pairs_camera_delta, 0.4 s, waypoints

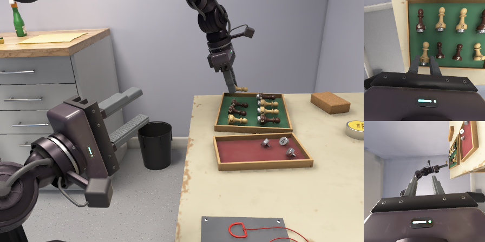R -70 -20 447, 60 -50 62, 15 84 53, 38. L 155 -106 892, 33 85 40, -27 49 -83, 26. Camera 350, -5 -90 -43

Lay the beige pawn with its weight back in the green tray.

R: position x=+0 y=+0 z=+0 rotation rx=+0.1 ry=+0.0 rz=+0.0 | L: position x=+6 y=+23 z=+24 rotation rx=+0.2 ry=-3.5 rz=-2.0 grip=+15
